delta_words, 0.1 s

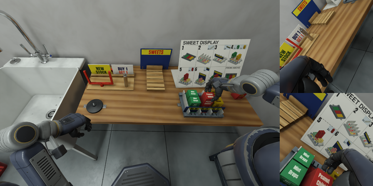R 363 477 368, 1 100 1, 2 -1 100, 47, tips 14 14 124, 24 76 126, 6 75 126, -10 43 56, -22 42 51. L -246 514 189, 0 100 0, -51 0 -86, 14, tips 15 -32 124, 24 -61 126, 7 -60 125, -10 -40 66, -22 -40 59. Base. Camera 616, 0 78 62, 100 0 0

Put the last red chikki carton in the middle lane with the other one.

R right 23 up 31 away 8 cw 7 open 24t501489500i499515500m500515500r500497504l500499503 L right 0 tipaway 0r500500500l500500500 B500500500
